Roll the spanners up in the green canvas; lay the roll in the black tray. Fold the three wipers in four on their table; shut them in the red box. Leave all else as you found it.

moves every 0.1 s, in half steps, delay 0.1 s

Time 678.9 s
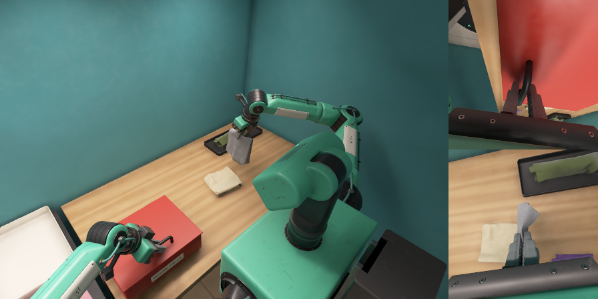C537 R525661486474593527573500569004e629629475 L462683366542582540431500572012e412636255

L501498498500500500497
hold
L500498500500500500497
hold
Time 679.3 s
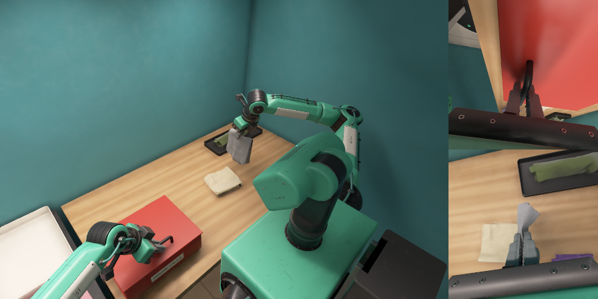C537 R525661486474593527573500569004e629629475 L462682366542582540431500573010e412636255

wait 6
L500490500496500498500
L499482502494500495500
L498470504489500490500
L496460505488500488500
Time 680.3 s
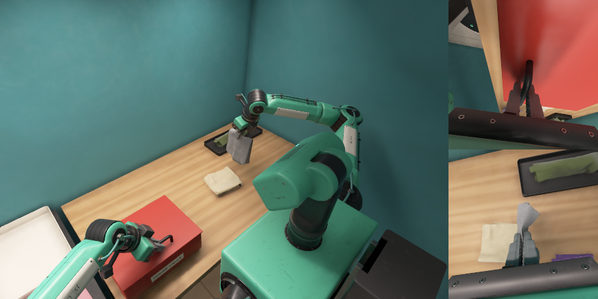C537 R525661486474593527573500569004e629629475 L462680366544582537432504573010e411635257

L495456506486500487500
L495458506486500487507
L495464506490500488500
L497474505495498493500
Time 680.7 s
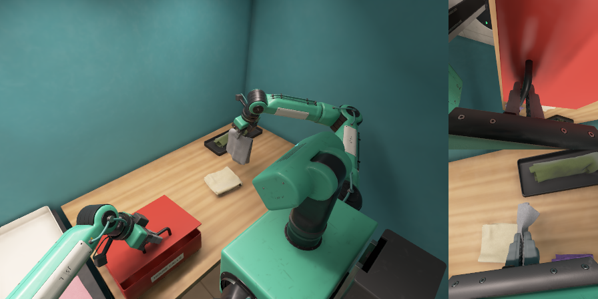C537 R525661487474593527573500569004e629629475 L460672368552581528433519572010e409632262

L499486502497498496500
hold
L504496497
hold
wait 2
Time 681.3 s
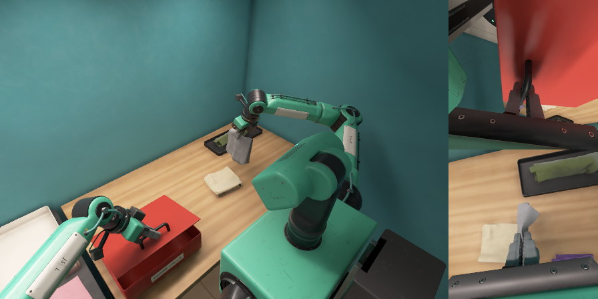C537 R524661486474593527573500569004e629629475 L460670369554580526433522571010e409631263

L503494499498500499500
L500490500
L499484502497500496500
L498478504494500495500
L496474505493500492500
